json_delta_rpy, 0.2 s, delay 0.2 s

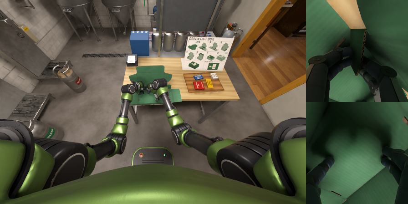R 595 -1 19, 0 -1 -100, -68 -73 0, 89, tips 0 -53 146, 12 54 146, -12 54 146. L 645 91 39, 37 -11 -92, 65 -69 34, 0, tips 0 2 143, 12 -14 145, -12 -14 145. Base. Camera 96 0 783, 50 0 -87, -1 -100 0

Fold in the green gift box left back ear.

{"right": {"grip": 0.70}, "left": {"position": {"x": 0.2, "y": 0.1, "z": -2.4}, "middle": {"middle_x": 0.0, "middle_y": -2.4, "middle_z": 0.5}}}
